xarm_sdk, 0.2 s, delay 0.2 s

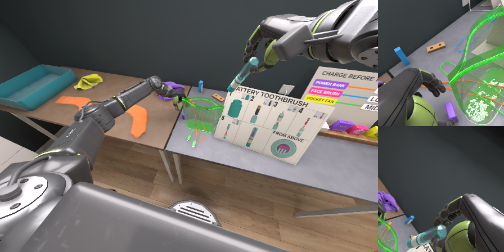R 452 -47 464, 45 19 -87, 75 45 48, 16, tips 14 30 124, 23 60 125, 6 62 125, -10 43 56, -22 42 51. L 618 203 89, -16 -32 -93, -88 48 -1, 50, tips 15 -14 124, 23 -79 126, 7 -79 125, -10 -40 66, -21 -39 60. Base. Camera 97 21 617, 59 17 -79, 27 -96 0
right.set_servo_cartesian([451.7, -46.5, 463.9, 151.1, 3.1, 119.1])
right.set_gripper_position(146)
right.move_thumb(14.3, 29.6, 124.0)
right.move_index(23.2, 60.1, 125.1)
right.move_middle(5.6, 61.9, 125.3)
right.move_ring(-9.8, 42.8, 55.8)
right.move_little(-22.0, 41.9, 51.2)
left.set_servo_cartesian([617.6, 203.2, 89.1, -179.2, -21.2, -118.8])
left.set_gripper_position(440)
left.move_thumb(15.3, -14.3, 124.3)
left.move_index(23.5, -79.1, 125.7)
left.move_middle(6.8, -78.9, 125.5)
left.move_ring(-9.8, -40.2, 65.7)
left.move_little(-21.0, -38.7, 59.8)
base.move(0.0, 0.0, 0.0)

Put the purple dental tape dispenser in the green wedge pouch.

right.set_servo_cartesian([451.5, -46.7, 464.2, 151.1, 3.1, 119.2])
right.set_gripper_position(16)
right.move_thumb(16.2, 50.2, 117.2)
right.move_index(22.0, 51.2, 121.7)
right.move_middle(5.6, 49.8, 120.0)
right.move_ring(-9.9, 42.9, 55.5)
right.move_little(-21.4, 41.1, 51.8)
left.set_servo_cartesian([618.1, 198.8, 66.0, -179.5, -21.6, -118.8])
left.set_gripper_position(442)
left.move_thumb(15.1, -13.9, 124.3)
left.move_index(24.0, -78.8, 125.3)
left.move_middle(6.8, -79.4, 125.0)
left.move_ring(-9.8, -41.0, 65.7)
left.move_little(-20.7, -38.8, 59.9)
base.move(0.1, -0.1, 0.0)
